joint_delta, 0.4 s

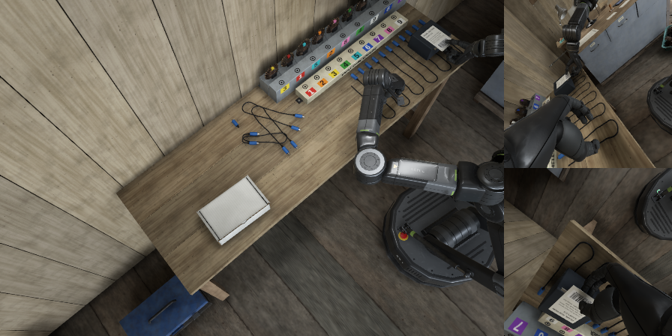R joints 63 55 -77 108 41 -58 -126, 567 -248 77, 96 13 -26, -26 -3 -97, 13, tips 15 32 124, 24 62 125, 6 60 126, -10 40 66, -22 39 59. L joints 81 47 -78 93 107 -67 -44, 480 142 146, 0 0 -100, -8 100 0, 36, tips 15 -21 125, 23 -72 125, 6 -73 125, -10 -40 66, -22 -39 60. Torso joints 285. Base. Camera -10 920 1484, 37 -14 -92, -53 -85 -9

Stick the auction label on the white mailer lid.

R500500500500500500500487t500507500i500492500m500490500r500500500l500500500 L500500500500500500500499t500500500i500500500m500500500r499500500l500500501
